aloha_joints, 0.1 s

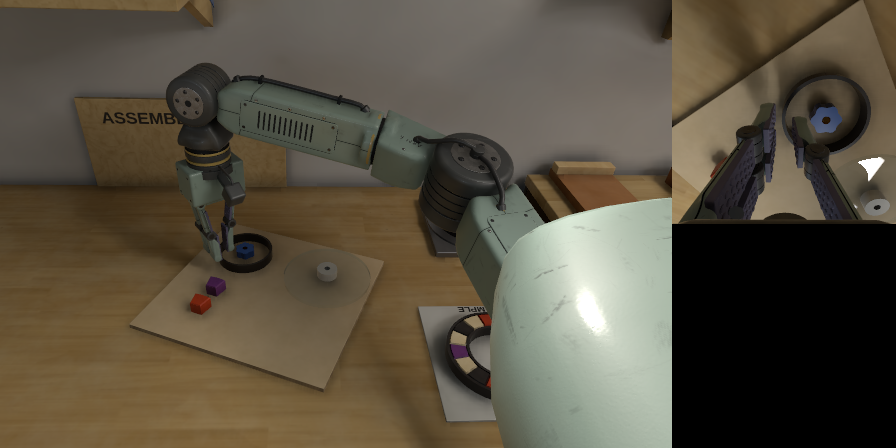R joints -6 105 -87 67 103 -98 39, 697 405 54, 0 0 -100, 57 -82 0, 15. Torso joints 611. Base. Camera 44 261 543, 82 -5 -57, -4 -100 3
[-0.110, 1.827, -1.525, 1.164, 1.791, -1.715, 0.689, 0.12, 0.611, 0.000, 0.000, 0.000]

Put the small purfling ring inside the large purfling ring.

[-0.108, 1.821, -1.526, 1.169, 1.787, -1.711, 0.691, 0.12, 0.611, 0.000, 0.000, 0.000]
